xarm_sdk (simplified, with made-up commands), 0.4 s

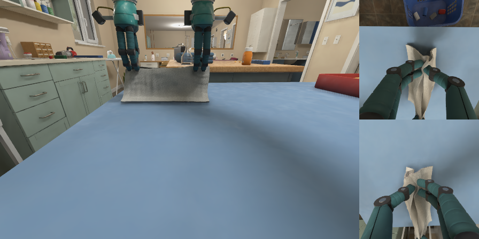R 636 -59 103, 2 -1 -100, -100 0 -2, 2, tips 0 -17 145, 12 3 147, -12 2 146. L 632 137 103, 2 1 -100, 100 0 2, 0, tips 0 17 144, 12 1 145, -12 -1 145. Base. Head 0 24. Camera 186 0 130, 91 0 -41, 0 -100 0
right.set_servo_cartesian([635.8, -59.1, 103.2, -178.6, -0.5, -90.1])
right.set_gripper_position(16)
right.move_thumb(0.0, -16.9, 144.7)
right.move_index(11.5, 2.6, 146.6)
right.move_middle(-11.5, 2.4, 146.0)
left.set_servo_cartesian([632.1, 136.8, 102.9, 179.1, -0.4, 90.0])
left.set_gripper_position(0)
left.move_thumb(0.0, 16.7, 144.1)
left.move_index(11.5, 0.8, 145.3)
left.move_middle(-11.5, -0.5, 145.1)
base.move(0.0, 0.0, 0.0)
head.move(0.0, 24.0)

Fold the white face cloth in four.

right.set_servo_cartesian([626.0, -65.2, 125.6, -176.5, -0.3, -94.9])
right.set_gripper_position(0)
right.move_thumb(0.0, 2.8, 135.9)
right.move_index(11.5, -14.2, 137.7)
right.move_middle(-11.5, -12.6, 137.7)
left.set_servo_cartesian([637.9, 130.2, 125.5, 176.8, -0.4, 85.6])
left.move_thumb(0.0, -0.6, 136.0)
left.move_index(11.5, 14.2, 138.0)
left.move_middle(-11.5, 12.3, 138.2)
base.move(0.1, 0.1, 0.0)
head.move(-0.1, 23.9)
